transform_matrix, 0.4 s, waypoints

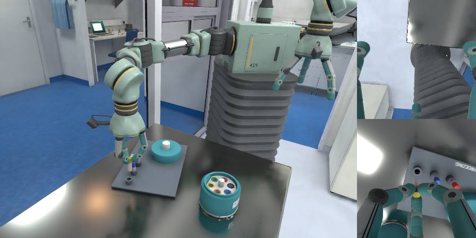R 505 -559 106, -1 0 -100, -87 50 0, 8, tips 0 -11 146, 10 5 146, -12 7 146. L 451 -43 308, 0 0 -100, 0 -100 0, 142, tips 0 82 147, 71 -41 147, -71 -41 147. Base. Camera 1069 -500 517, -88 13 -45, 12 99 5
right matrix: -0.496 -0.868 -0.005 0.505 -0.868 0.496 -0.003 -0.559 0.005 0.003 -1.000 0.106; gripper: 0.008; thumb: 0.000 -0.011 0.146; index: 0.010 0.005 0.146; middle: -0.012 0.007 0.146
left matrix: 1.000 0.001 -0.002 0.451 0.001 -1.000 0.002 -0.043 -0.002 -0.002 -1.000 0.308; gripper: 0.142; thumb: 0.000 0.082 0.147; index: 0.071 -0.041 0.147; middle: -0.071 -0.041 0.147
base: 0.000 0.000 0.000

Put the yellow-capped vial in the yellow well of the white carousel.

right matrix: -0.255 -0.967 -0.009 0.532 -0.967 0.254 0.012 -0.484 -0.010 0.011 -1.000 0.150; gripper: 0.000; thumb: 0.000 -0.003 0.142; index: 0.000 0.000 0.140; middle: -0.002 0.002 0.140
left matrix: 1.000 0.001 -0.003 0.451 0.001 -1.000 0.001 -0.043 -0.003 -0.001 -1.000 0.308
